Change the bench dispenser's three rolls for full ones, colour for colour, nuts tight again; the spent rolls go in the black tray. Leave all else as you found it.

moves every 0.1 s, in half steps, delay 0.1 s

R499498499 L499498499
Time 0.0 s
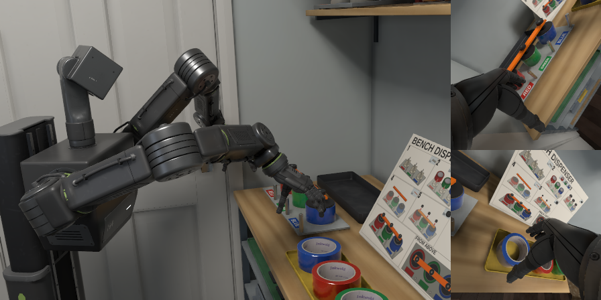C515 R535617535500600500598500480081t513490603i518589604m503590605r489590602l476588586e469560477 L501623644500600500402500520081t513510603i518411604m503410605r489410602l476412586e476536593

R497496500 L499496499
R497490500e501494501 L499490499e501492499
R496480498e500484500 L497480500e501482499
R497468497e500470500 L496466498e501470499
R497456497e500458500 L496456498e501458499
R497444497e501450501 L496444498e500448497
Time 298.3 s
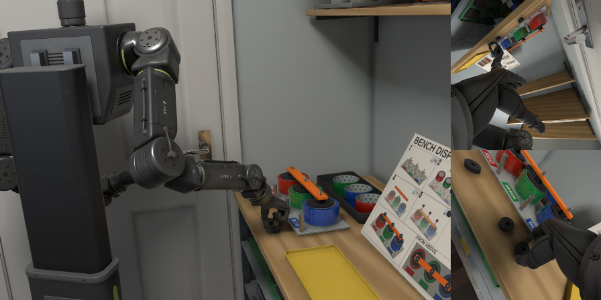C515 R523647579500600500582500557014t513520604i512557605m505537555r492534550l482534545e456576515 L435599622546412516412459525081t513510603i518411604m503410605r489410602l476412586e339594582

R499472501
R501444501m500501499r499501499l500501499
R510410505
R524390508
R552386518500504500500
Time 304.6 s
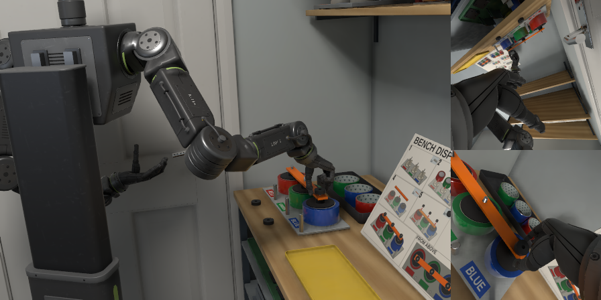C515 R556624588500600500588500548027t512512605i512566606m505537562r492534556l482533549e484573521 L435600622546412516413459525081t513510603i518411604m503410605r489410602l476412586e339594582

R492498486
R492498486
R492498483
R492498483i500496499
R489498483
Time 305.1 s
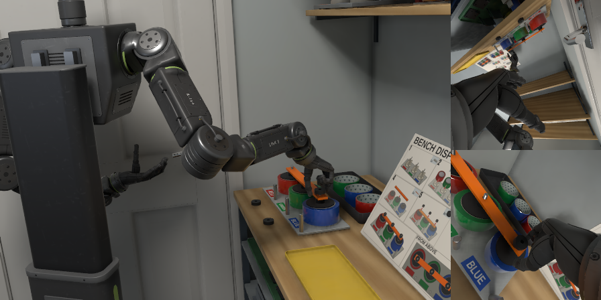C515 R555624585500600500588500548029t512512605i512570606m505537562r492534556l482533550e483573519 L435600622546413516413459525081t513510603i518411604m503410605r489410602l476412586e339594582

R486498485i501494499
R484498488i501493500
R482498489i501492500
R482498492i501491500
R480498496i502490500
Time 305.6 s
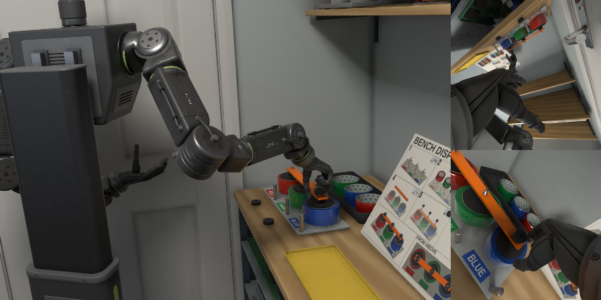C515 R553624582500600500588500548030t512511605i512571605m505537562r492534556l482533550e480572517 L435600622546413516413459525081t513510603i518411604m503410605r489410602l476412586e339594582

R480498499
R479498503i502492499
R479498506i502494499
R480500508
R481500509i502500501
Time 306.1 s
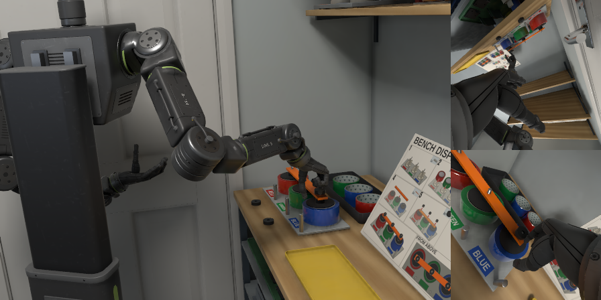C515 R550623581500600500588500547025t512511605i512561604m505537562r492534556l482533550e478572516 L435599622546412516413459525081t513510603i518411604m503410605r489410602l476412586e339594582

R487502512i501502501
R489500515i501504501
R492500515i500505501
R491500517i500506501
R492500518i499508501
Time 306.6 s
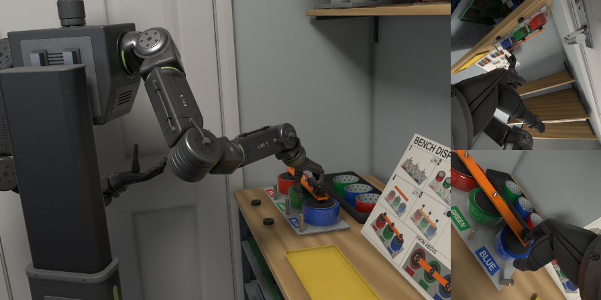C515 R547624583500600500588500548024t512512605i514560605m505537562r492534556l482533550e476573517 L435599622546412516412459525081t513510603i518411604m503410605r489410602l476412586e339594582

R496500520i499508500
R501500518i499509500
R505500520i500510500
R506500519i500511500
R509500519i499513500
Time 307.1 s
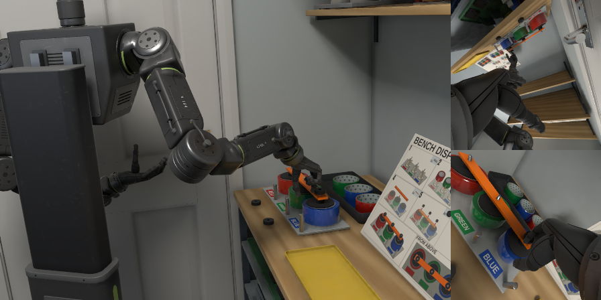C515 R546624586500600500588500548025t512512605i513561605m505537562r492534556l482533550e477574518 L434599622546412516412459525081t513510603i518411604m503410605r489410602l476412586e339594582

R512500516i499514500
R516500512i498515500
R518500508i498515500
R518500505
R518500502i497507500
